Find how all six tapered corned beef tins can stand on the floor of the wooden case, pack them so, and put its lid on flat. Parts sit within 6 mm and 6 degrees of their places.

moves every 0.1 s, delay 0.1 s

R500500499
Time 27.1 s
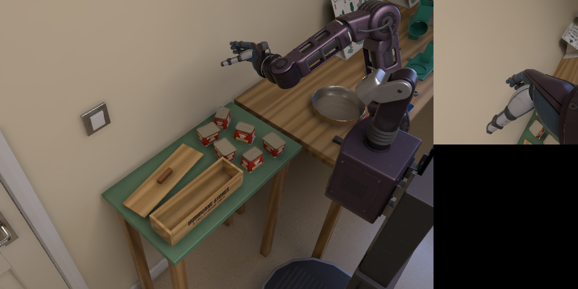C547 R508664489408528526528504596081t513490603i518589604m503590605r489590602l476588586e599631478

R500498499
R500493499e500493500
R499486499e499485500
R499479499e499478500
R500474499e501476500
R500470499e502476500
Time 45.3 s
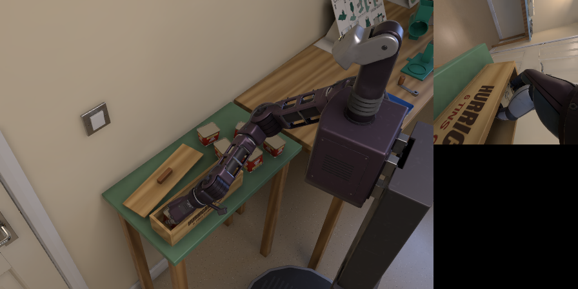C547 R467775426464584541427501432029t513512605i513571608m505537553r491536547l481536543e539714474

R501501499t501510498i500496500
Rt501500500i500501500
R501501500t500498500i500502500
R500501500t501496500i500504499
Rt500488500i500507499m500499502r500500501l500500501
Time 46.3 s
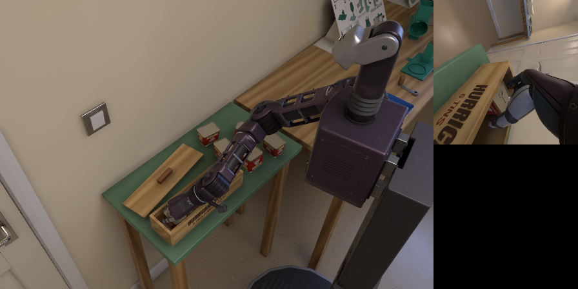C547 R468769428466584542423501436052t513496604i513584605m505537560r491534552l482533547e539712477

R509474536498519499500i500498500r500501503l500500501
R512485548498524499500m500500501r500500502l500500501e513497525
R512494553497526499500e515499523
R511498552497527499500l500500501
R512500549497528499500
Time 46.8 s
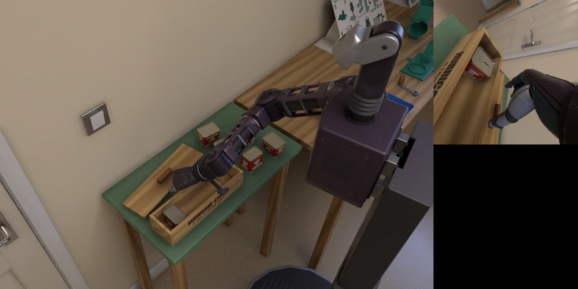C547 R473761448483587547406500466049t513496604i513578607m505537562r491533555l482533549e543710486

R511500548497528499500
R511500546497528499500l501500501e509498512
R510500545497528500500e497477518
R510499546498528501500e487459521
R510499547498528501500l500499501e487456519
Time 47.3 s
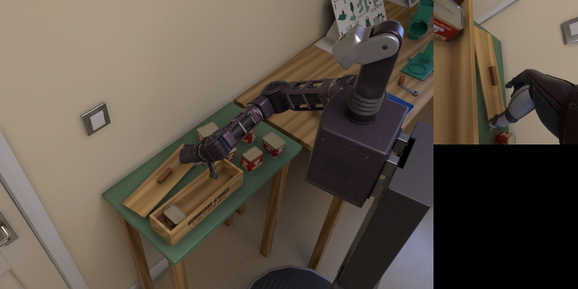C547 R479762472506589544401500514049t513496604i513578607m505537562r491533555l482533550e548708494

R511499548497528501500e493464515
R512499548497528501500e499476512
R513499551497528501500e502480512
R513499553497528501500e502479511
R513499554498526502500e502478510
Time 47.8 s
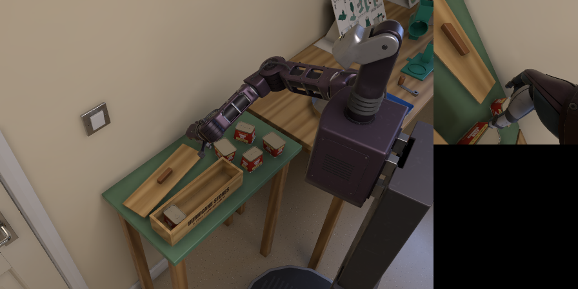C547 R485762498524592532419501559049t513496604i513578607m505537562r491533556l482532551e546692502

R513501554498524502500e501479508
R512507547499519502500e502488505
R510512538500514501500e502501501
R507516522500507501500e502510499
R503516510e500511497
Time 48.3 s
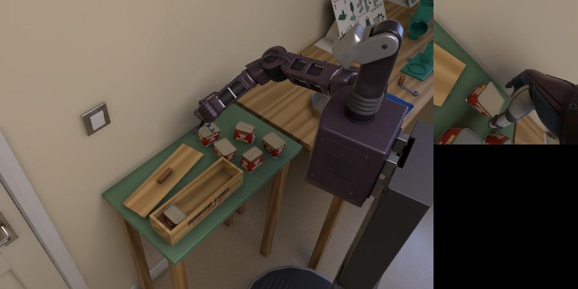C547 R491765521530593520443500582049t513496604i513578607m505537562r491533556l482532551e547685505

R501510502500500500500
R500504499
hold
hold
hold
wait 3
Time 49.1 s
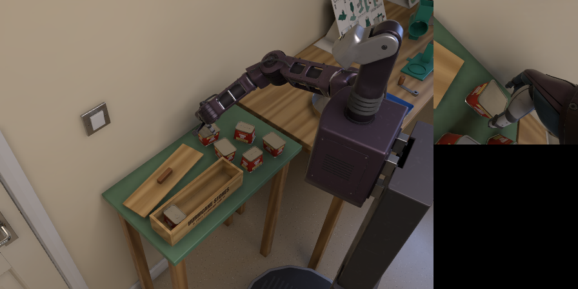C547 R491769523530593520444501583049t513496604i513578607m505537562r491533556l482532551e547688504

R500499498
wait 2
R501506499t500506500i500502498
R502513500501500501500
R502517499t500506500i500501499
R501515499t500506500i500497499
R500509499t500506500i500495500
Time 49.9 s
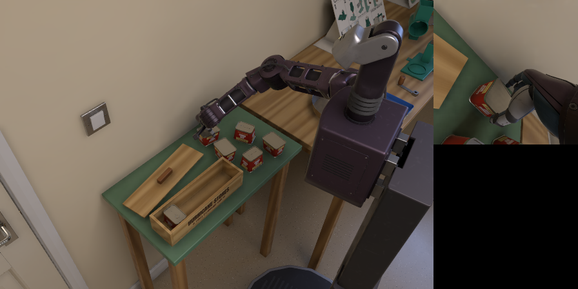C547 R492774523529593520444500583044t513502604i513580605m505537562r491533556l482532551e546691503

hold
Rt500501500i500494500
Rt500499500i500494500
Ri500495500
Rt500503500i500496500
R501499498t500513500i500489500m500500498r500501498l501501498
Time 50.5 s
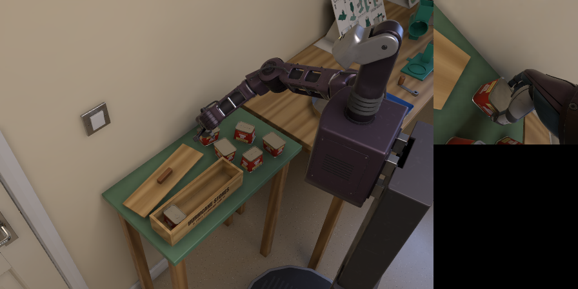C547 R492776523529593520444500583036t513505604i513571605m505537562r491533556l482532551e546693502

Rt501521498i501481498m500500497r500500497
Rt501522498i502478497
Rt501522497i502477496m500500497r500500498l500500498
Rr500500498
Rm500500497r500500498l500500498
Rr500500498l501500498
R500494498500499500500
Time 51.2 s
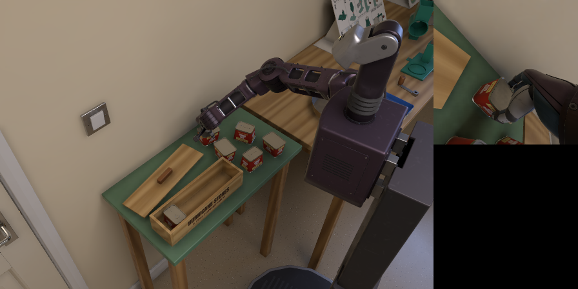C547 R492776523529593520444500583033t513508605i513570605m505537557r492533552l482533547e546693502

R500485498500497499500m500500498r500500498l500500498
R500474496500491499500
R502464492500483500500e514469522
R504460486500476500500m500501498r500501498l500501498e517464524
R506464480500473500500
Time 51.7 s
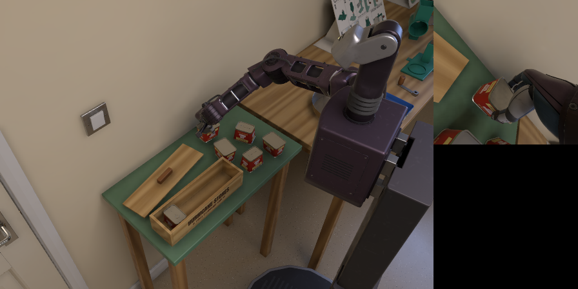C547 R492767522527593524434500575033t513508605i513570605m505537555r492533549l482533545e549686507

R507471475500472500500
R507477471500471500500
R507484469500470499500r500501500l500501500
R507489468500471499500e518495510
R507493469500471500500
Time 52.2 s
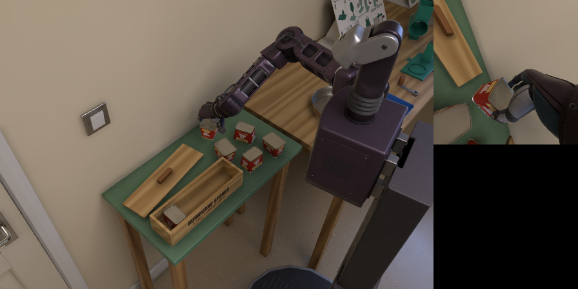C547 R494754510513593534406500535034t513508605i513570605m505538553r492534547l482535543e559674516

R508497468499471500500
R508498468499471500500t500522497r499501499
R508499468500471500500
R508499468500471500500e511503504
R508499467500472500500e508502503
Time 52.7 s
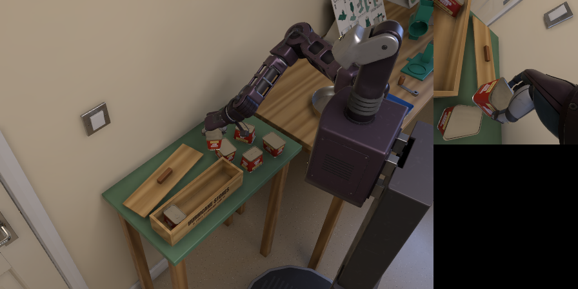C547 R498752495495593536401500485034t513508605i513570605m505538553r491536547l481535543e566673519

R509499466500472500500e502496501
R509500463500471500500
R509500460500472500500
R509501459500475500500
R508502463500481499500
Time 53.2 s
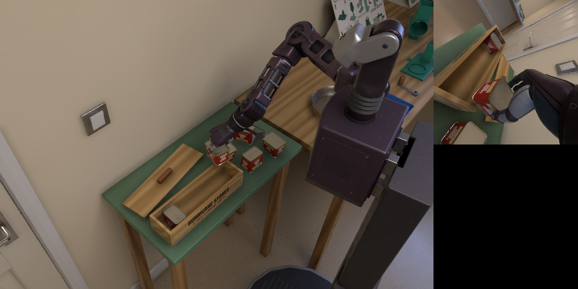C547 R501753478478593529420500440034t513508605i513570605m505538553r491536547l481535543e566672519

R506504471
R504504481499497500500
hold
hold
hold
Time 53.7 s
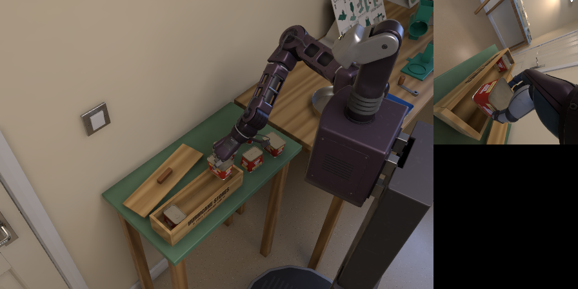C547 R504754465473593524432500427034t513508605i513570605m505538553r491536547l481535543e562674517

hold
hold
R500501498500501499500
R501504497500501498500
R501510497
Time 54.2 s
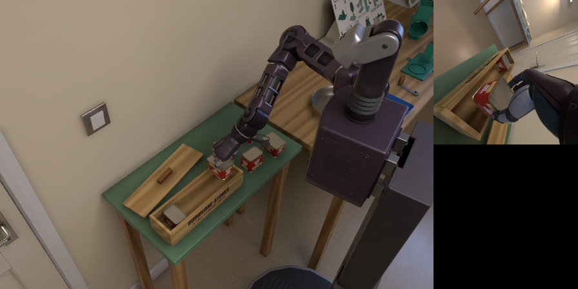C547 R504754465474593524432500427034t513508605i513570605m505538553r491536547l481535543e561674517

R501517498
R501525499
R501531499
R500530499
R500526498
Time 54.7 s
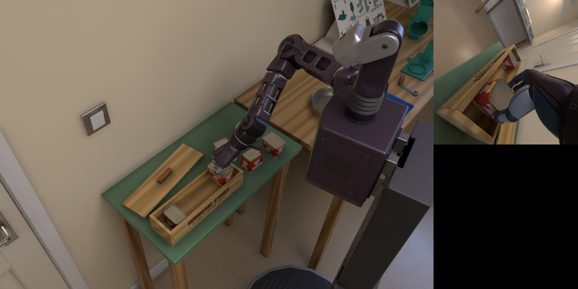C547 R504765465475594524431501427034t513508605i513570605m505538553r491536547l481535543e561683516

R500517498
R501511498e500509497
R501506499e500504499
R501503499e499502499
hold
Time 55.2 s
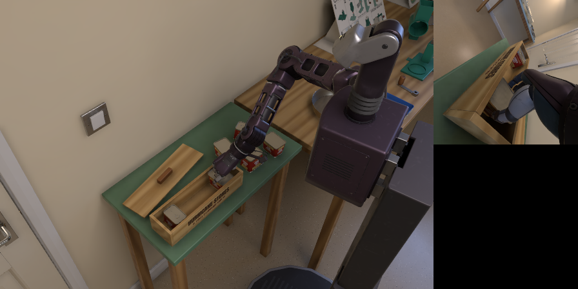C547 R504774465475594524431501427034t513508605i513570605m505538553r491536547l481535543e561690514

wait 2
R500501499t500511499i501489499
Rt501500500i500500501
Rt500498500i500502500
Rt500497500i500504500
Rt500492500i500509499m500499502r500500501l500500501
R500498498t500492500m500499505r501497503l501498504
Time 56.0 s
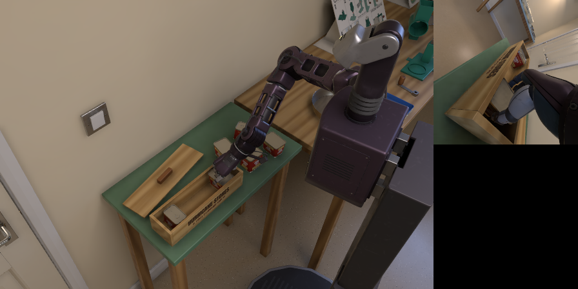C547 R504774465475594524431501427038t512505605i512572605m505538553r491536547l481535543e561690514

R500489498t500495500i500505500m500498506r500498505l500499503
R500478499500499501500t500499500m500499506r500499503l501498505
R501466501501498501500t500501500m500500504r500500502
R503461506501496501500m500501503r500501503
R510468523502494502500r500501503
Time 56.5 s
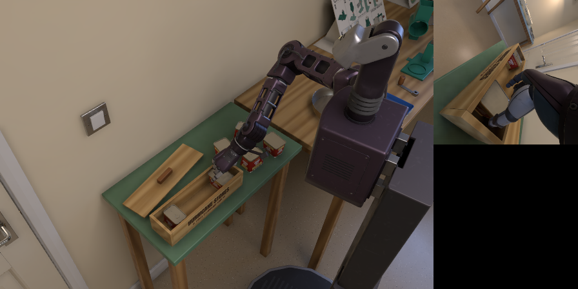C547 R504764466474593524433500426047t512498605i512580605m505536561r492534552l482533549e562680517

R517481541502493502500l500500501
R522492553502492502500r500500502
R523498556502492503500
R523500556502491503500
R523500556503491503500
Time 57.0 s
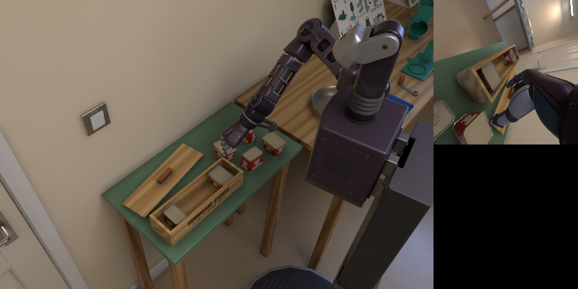C547 R512757486467592524442500419047t512499605i512580605m505537562r492534555l482533550e577671523

R523500556503491503500
R523500556502491503500e530498504
R522501555502492503500
R521504552502493502500
R516514540501494502500e519525498
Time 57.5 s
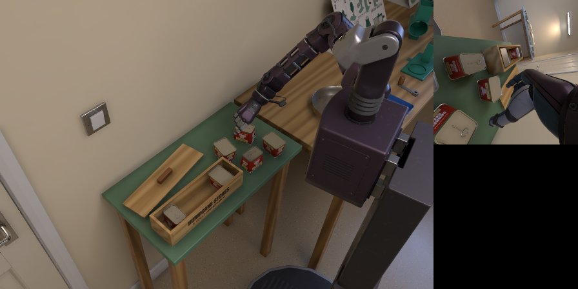C547 R523757514458589521455500411047t512499605i512580605m505537562r492534555l482533550e593668525

R510525524501496501500e512534497
R506528511
R501522502
R499512499
hold
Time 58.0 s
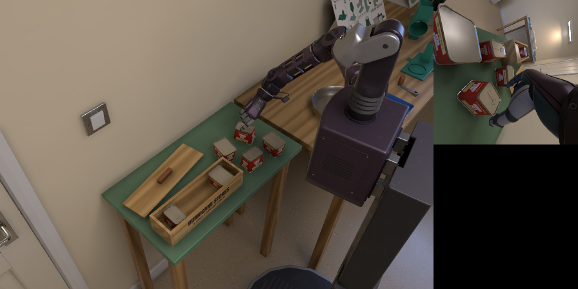C547 R528768526456588519460500408047t512499605i512580605m505537562r492534555l482533550e597680524

hold
hold
hold
R500507499t500504500i500495500
R501515499
R500520499t500504500i500495500
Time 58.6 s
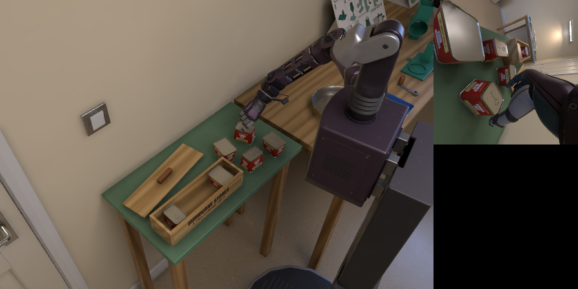C547 R528770526456588520460500408046t512499605i512579605m505537562r492534555l482533550e596681524

R500519499t500504500i500495500
R500512499500500501500i500495500
R500505498t500503500i500495500
R500500498500500500500t500503500i500495500
Rt500503500i500495500
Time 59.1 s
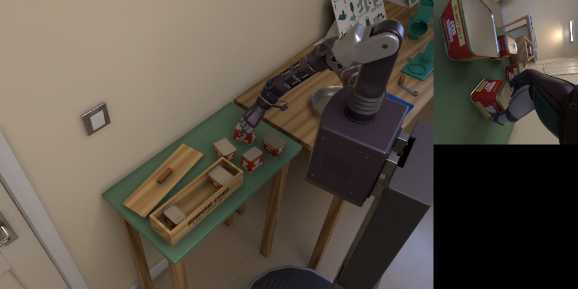C547 R528777526455587519460500408036t512505605i512570605m505537562r492534555l482533550e594687523

R500499499t500503500i500495500
Rt500503500i501500500
Ri501497500
Rt501510499i501489498m500500499r500500499l501500499
Rt502518498i502480496m500500497r500500497l501500498
Rt502521497i502479495
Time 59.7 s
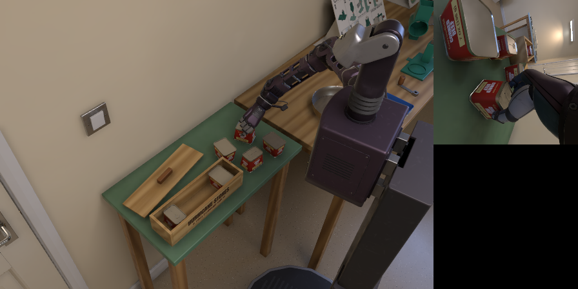C547 R528777526456587519460500408030t512509605i513566605m505537562r492534555l482533549e594687523

Rt501523496i502478495m500500497l501500498
Rm500500497r500500498l500500498
Rr500500498
Rt502522496m500500497r500500498l500500498
hold
R500495499i503477495m500500498r500500498l500501498
R500486499m500500498r500500498
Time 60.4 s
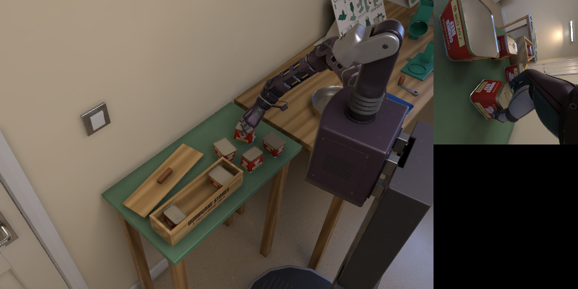C547 R528777526456588519460500408029t513510604i512566605m505537555r492534550l482533545e594687523

R499474497500501500500
R498463493501502501500
R494457484501504501500t500522496m500501499r500501499l500501499
R488455472500505501500e515472503
R482462460500506501500e505477502
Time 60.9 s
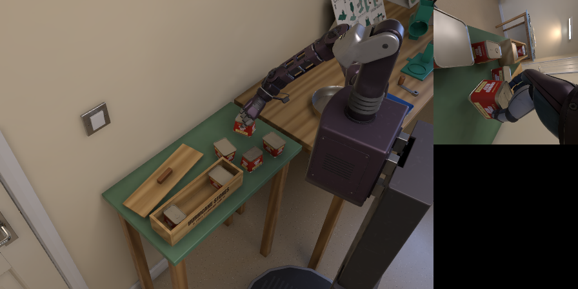C547 R526760521456587522456500410030t513509604i513565605m505538553r492535548l482535543e600674525

R476474451501507502500e486479502
R473486445501507502500i502478495r500501499
R472494444501507502500
R472498444501508502500
R474499445501508502500e452503492
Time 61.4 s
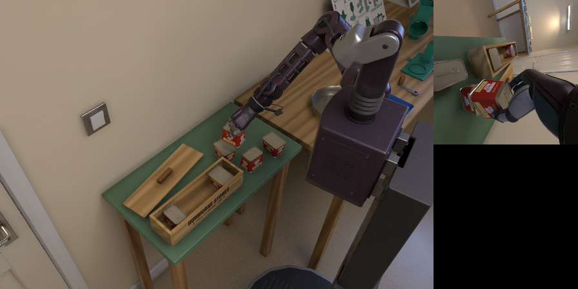C547 R514753498456585529446500416030t513509604i512565605m505538553r492536547l482535543e589667525

R475499443501508502500
R474499443501507502500e460524487
R473499443501507502500e465534485
R474500445501506501500e464533481
R476500449501505501500
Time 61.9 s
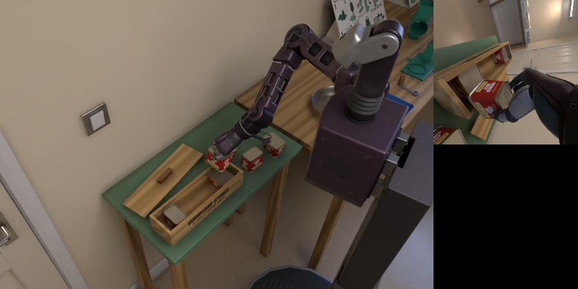C547 R501753471458584536435500424030t513509604i512565605m505538553r492536547l482535543e566674519

R478500455501504501500
R483502464
R488504474500501501500
R494504484t499522496
R498501493
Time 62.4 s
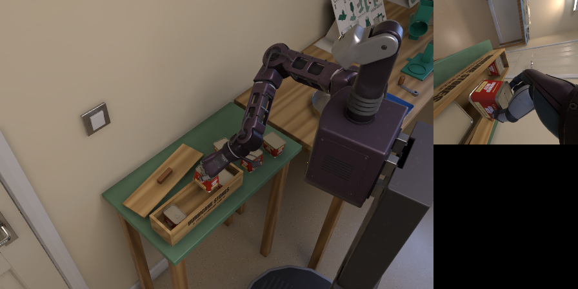C547 R492755452460583538432500427030t513509604i512565605m505538553r492536547l482535543e549684508

hold
R500499498
hold
hold
hold
hold
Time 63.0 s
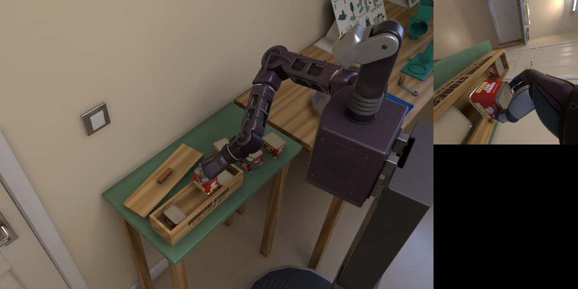C547 R491755452459583538432500427030t512509604i512565605m505538553r492536547l482535543e548685506

R501502498
R501504497501500501500
R502507496
R502507496
R503508497e499504498
R502509498499500499500
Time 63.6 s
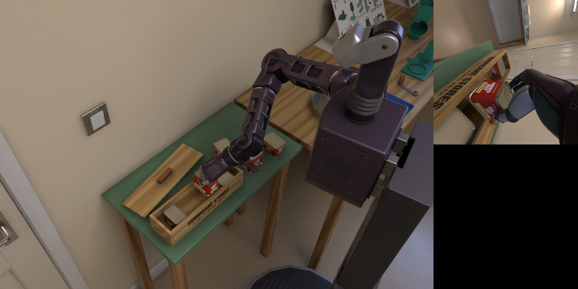C547 R492758451459582539432500427030t512509604i512565605m505538553r492536547l482535543e548688506

R500514500498500498500
R498520501497500496500
R497524501496500496500
R498526501496500496500
R499523500
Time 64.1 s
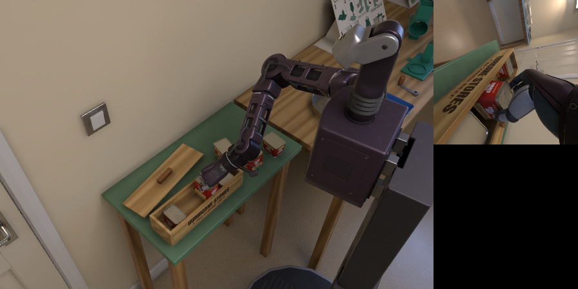C547 R492766451462586535432500427030t512509604i512565605m505538553r492536547l482535543e548692504

R500518499
R500511498
R501506498
R500502498
hold
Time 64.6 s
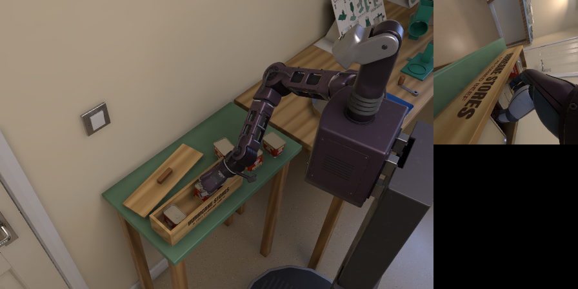C547 R491775452464587534432500427030t512509604i512565605m505538553r492536547l482535543e550698502

hold
R501499499
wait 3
R500500499t500511499i502488498
R500501499t499500500i500499500
Rt500498500i500502500
Rt500496500i499504500
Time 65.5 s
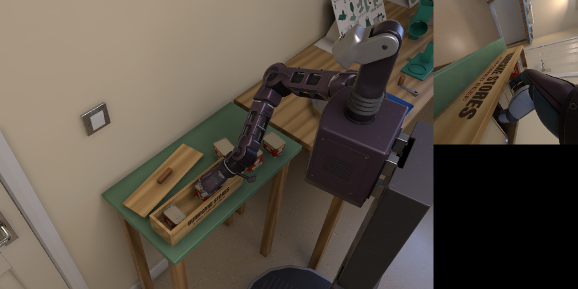C547 R491775452464587534432500427032t512507604i512566605m505538553r492536547l482535543e550698502

Rt501492500i500511500m500499502r500500501l500500501
R500498498t501492500i501511500m500499505r500497503l500499503
R500490499500498500500t501496500i501507500m500498506r500499505e496488503
R501479500500495500500m500499506r500499503l501498504
R505468503500489500500m500500504r500500502l500500503
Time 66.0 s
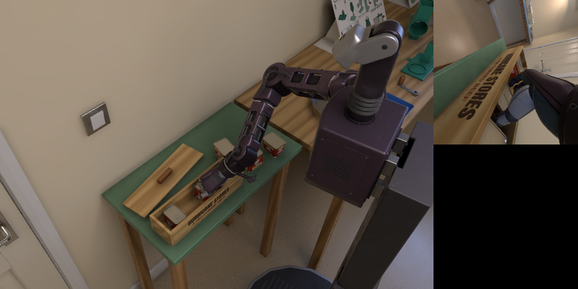C547 R491774452464587533432500426044t512500605i512577605m505537557r492534550l482534545e549697503

R510465508500482499500t500501500i500499500m500501503r500500502
R518474518500477499500l500500501
R526487527500473499500t500501500m500500501r500500502l500500501
R530496530499472499500r500500502
R529499528499472498500
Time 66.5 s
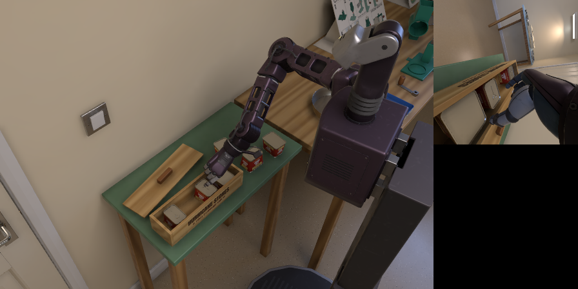C547 R498761458456587520459500409043t513501604i512577605m505537562r492534553l482533549e555679513

R528500527500471498500r500500502l501499501
R526500526501471499500
R526501527501471499500
R527501527500472498500
R527500528500472498500
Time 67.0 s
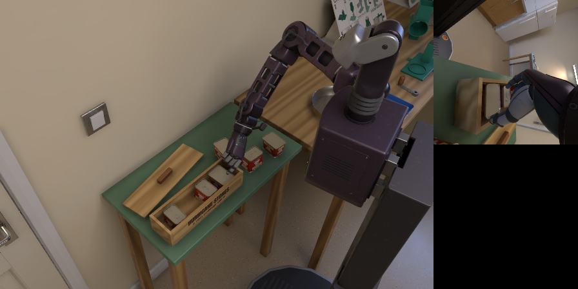C547 R511761471452588497507500400042t513501604i512577605m505537562r492534556l482533550e564671519

R528500529501472498500
R529500531501471499500
R531502532501472499500
R529508529501476499500
R525514525501481498500e534540507
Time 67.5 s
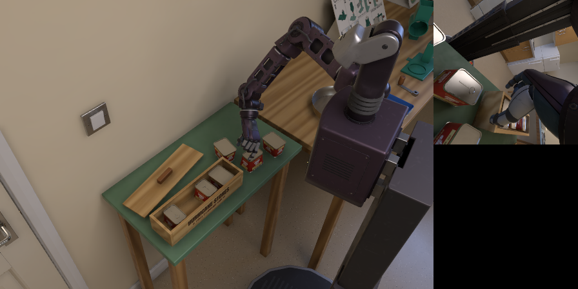C547 R527761487462589474556500417042t513501604i512577605m505537562r492534556l482533550e568669520

R516519515501488499500e533545506
R509520512503496499500e519532501
R503513503
hold
hold
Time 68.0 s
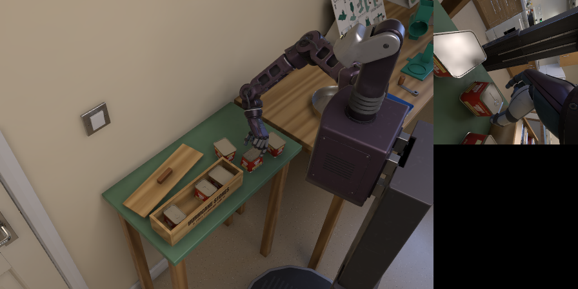C547 R533769493467589470567500426042t513501604i512577605m505536562r492534556l482533550e576682522

hold
hold
hold
hold
R499508499t500505500i500495500
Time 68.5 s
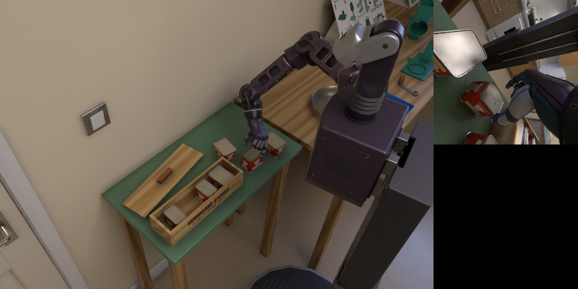C547 R533769493467590470567500426042t513501604i512577605m505536562r492534556l482533550e576682522

R500515499500501500500
R500519499i500495500
R500517500t500504500i500495500
R500510499t500504500i500495500
Ri500495500
